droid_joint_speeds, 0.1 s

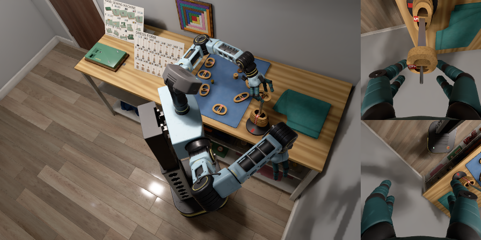R joints 15 134 11 108 -40 99 111, 333 -342 491, 0 0 -100, 0 100 0, 112, tips 19 -66 131, 19 66 131, -19 66 131, -19 -66 131. L joints 87 49 -73 116 -91 67 100, 484 52 341, 31 -51 -80, 84 53 -1, 51, tips 19 35 131, 19 -31 131, -19 -42 131, -19 42 131. Torso joints 759. Base. Camera 40 -663 1504, -1 53 -85, 96 -25 -16

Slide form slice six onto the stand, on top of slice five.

[0.00, 0.00, 0.00, 0.00, 0.00, 0.00, 0.00, 0.00, 0.000, 0.000, 0.000, 0.000, 0.000, 0.000, 0.000, 0.000, 0.000, 0.000, 0.000, 0.000, -0.14, 0.04, -0.08, 0.08, -0.16, -0.13, 0.02, 0.68, 0.000, 0.000, 0.000, 0.000, 0.000, 0.000, 0.000, 0.000, 0.000, 0.000, 0.000, 0.000, 0.000, 0.000, 0.000, 0.00]
